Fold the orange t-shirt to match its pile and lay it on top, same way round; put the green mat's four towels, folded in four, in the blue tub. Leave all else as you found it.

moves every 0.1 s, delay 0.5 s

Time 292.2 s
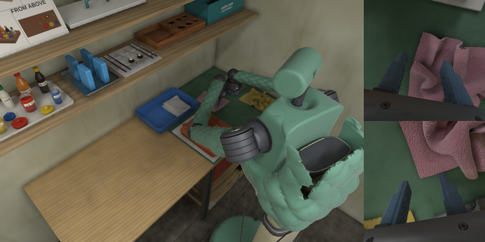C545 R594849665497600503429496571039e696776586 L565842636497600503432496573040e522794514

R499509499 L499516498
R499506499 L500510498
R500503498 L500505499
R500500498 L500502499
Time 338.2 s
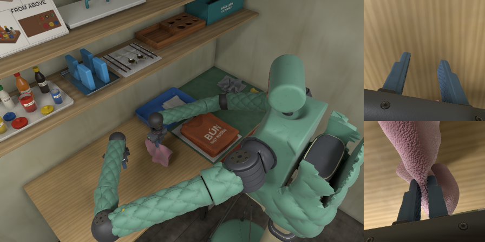C545 R464815509501600500572500569011e571781573 L415819477500600500461500592039e433742353

hold
hold
hold
hold
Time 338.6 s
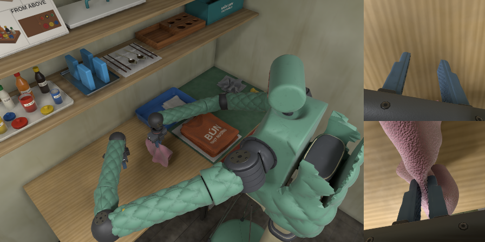C545 R464815509501600500572500569011e571781573 L415819477500600500461500592039e433742353

hold
hold
hold
R501498502
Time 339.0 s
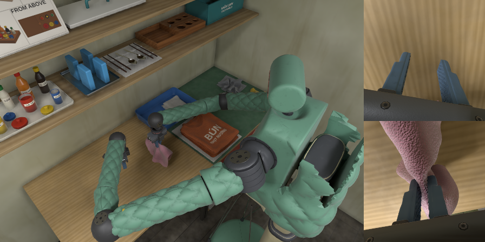C545 R464815509501600500572500569011e571781573 L415819477500600500461500592039e433742353

R501497503499500501500
R501494506
R500492509499500501500
R499490514498500502500
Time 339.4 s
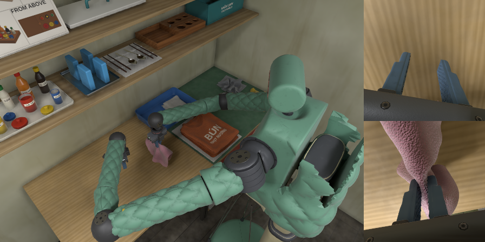C545 R464815509501600500572500569011e571781573 L415819477500600500461500592039e433742353

R498490517498499502500
R497488522498499502500
R496486527498499503500
R495486531497499503500
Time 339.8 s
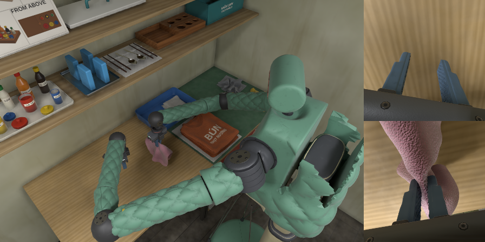C545 R463814511500600499572501569011e572780574 L415819477500600500461500592039e433742353

R495487535497499503500e507489512
R495490538497499504500e509490512
R493492541496500505500e510492511
R492494546496500505500
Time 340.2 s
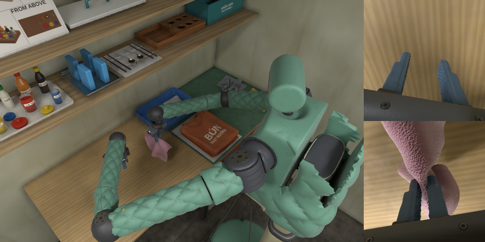C545 R462811518498600497572504570011e574778577 L415819477500600500461500592039e433742353

R492494547495500505500
R491494551495500505500
R491495553495500505500
R491495553495500506500
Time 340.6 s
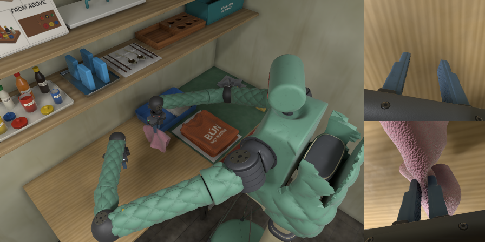C545 R459806535492599492570511570011e581773585 L415819477500600500461500592039e433742353

R491496551495500506500
R493497548496500505500
R494498544496500505500
R495501543495500506500
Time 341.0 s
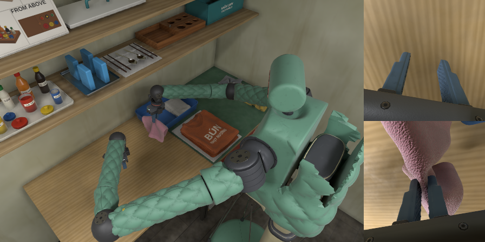C545 R456804553487598486570519569011e585771588 L415819477500600500461500592039e433742353

R496504541495500506500e495497500
R496507540495501506500
R497510537495501506500
R498513531494500506500
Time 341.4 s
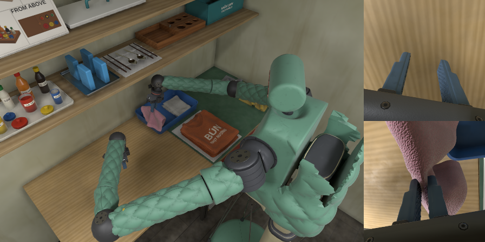C545 R452803576480596479568529568011e589769591 L415819477500600500461500592039e433742353

R499513524495500505500
R500514516496500504500
R501515511497500504500
R502515507497500503500
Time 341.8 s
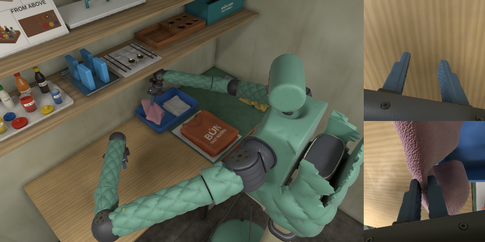C545 R449805594473592472565539565010e590768592 L415819477500600500461500592039e433742353

R502514506497501503500
R501510504
R502508502499500502500
R502506500
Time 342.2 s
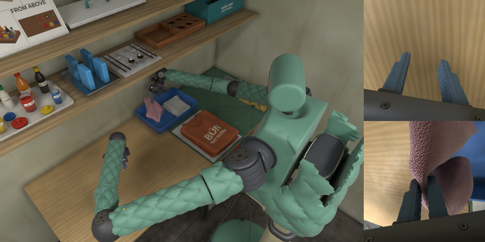C545 R448813605466587465562549562010e590771590 L415819477500600500461500592039e433742352

R501503500499500501500
R501500500
hold
hold
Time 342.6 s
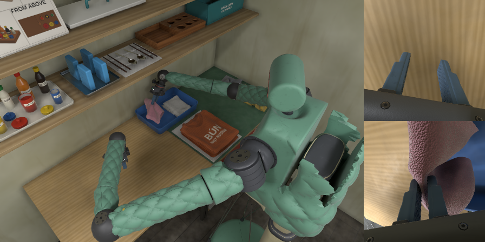C545 R448818607463585463561552560010e590774589 L415819477500600500461500592039e433742352

hold
hold
hold
hold
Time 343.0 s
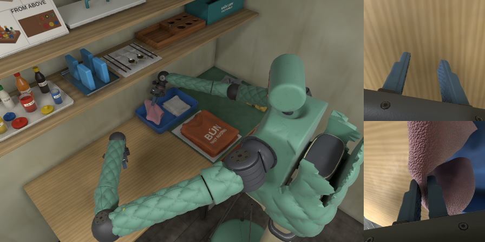C545 R448821608463585462560553560010e590775588 L415819477500600500461500592039e433742352

hold
hold
hold
hold
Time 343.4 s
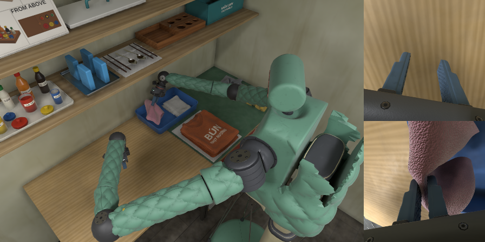C545 R448821608463585462560553560010e591775588 L415819477500600500461500592039e433742352

hold
hold
hold
R501499499499500501500
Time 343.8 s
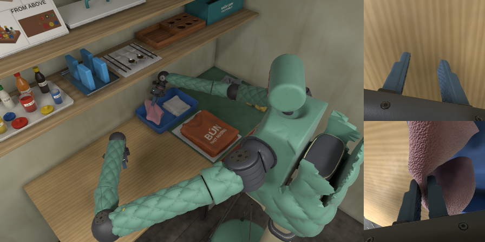C545 R448821608463585462560553560010e591775588 L415819477500600500461500592039e433742352

R499501498
R498503496499500501500
R497505495498500502500
R498509495498500502500
R499512496498500503500
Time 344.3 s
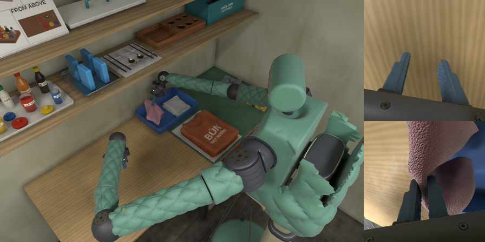C545 R448821608463585462560553560010e591775588 L415819477500600500461500592039e433742352

R501513499497500504500
R504514503496500504500
R509516507495500505500
R512516510495500505500e497506495
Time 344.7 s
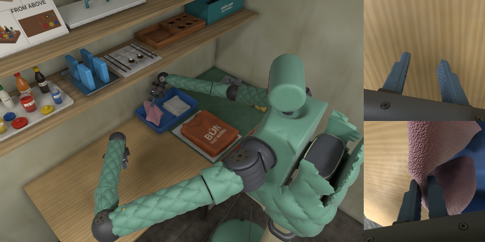C545 R447823606462584461559555559010e590776587 L415819477500600500461500592039e433742352

R514516513495500505500
R515514515495500505500
R516514515495500505500
R517514516495500505500
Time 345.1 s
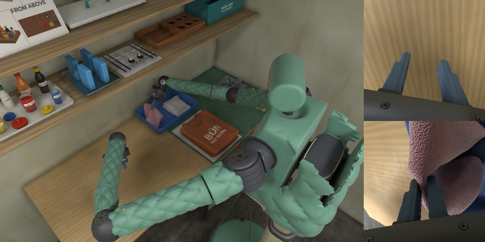C545 R447830606458580457556560557010e591781584 L415819477500600500461500592039e433742353

R517515516495501505500
R516513515496501505500
R516513514496500504500
R516513514496500504500
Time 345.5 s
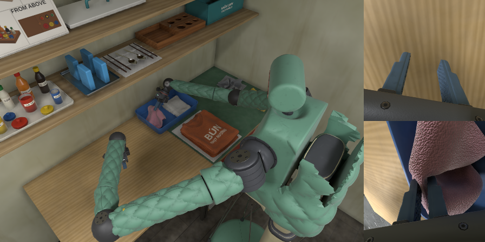C545 R452836611453574452552567553010e593783584 L415819477500600500461500592039e433742352

R513510511496500504500
R511508510497500503500
R507504507498500502500
R505501504
